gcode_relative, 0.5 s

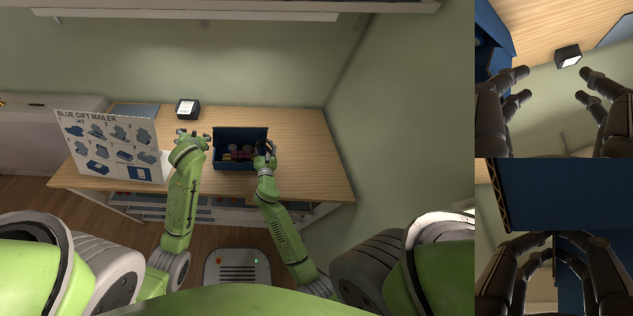R 561 -121 981, 100 -7 -5, 8 100 3, 0, tips 19 -7 147, 18 7 146, -18 7 146, -18 -7 146. L 539 176 1047, 81 19 -56, 1 94 33, 63, tips 18 40 146, 18 -39 147, -18 -39 147, -18 39 146. Base. Head 0 55. Camera 103 0 1527, 57 0 -82, 0 -100 0

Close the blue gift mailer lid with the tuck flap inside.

T1 G91 G1 X0.3 Y-0.4 Z-0.2
T2 G91 G1 X25.5 Y5.3 Z38.3 A8.0 B15.8 C-7.6 S64.1
T2 M100 (index) 0.0 -1.1 0.1
